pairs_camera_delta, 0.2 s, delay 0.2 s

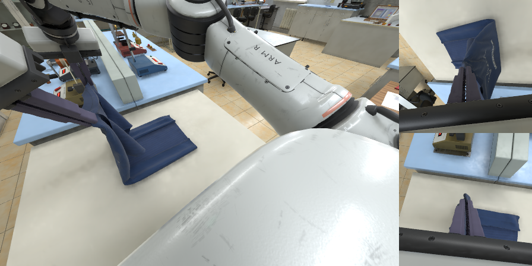R -387 -179 458, -38 34 86, 80 -36 49, 5. L -251 -31 298, 12 21 97, -86 51 0, 3. Base. Head -40 48. Camera 1326, 0 -67 -74

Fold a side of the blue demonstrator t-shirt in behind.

R: position x=-17 y=+10 z=-9 rotation rx=+0.3 ry=-1.0 rz=-1.3 grip=-1 | L: position x=-10 y=+7 z=-6 rotation rx=+0.0 ry=-0.7 rz=-1.2 grip=-1 | base forward=+0 left=+0 turn_left=-1.2
